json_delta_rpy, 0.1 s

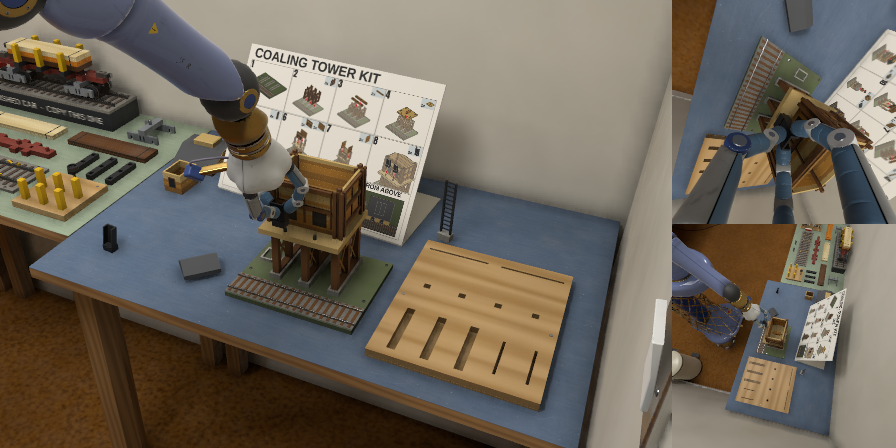R 633 -186 166, 41 1 -91, 91 1 41, 13, tips 0 -6 145, 16 8 146, -17 9 146. Base. Camera -132 -633 733, 76 34 -56, 42 -91 1

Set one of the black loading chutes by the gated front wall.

{"arm": {"grip": 0.00}}
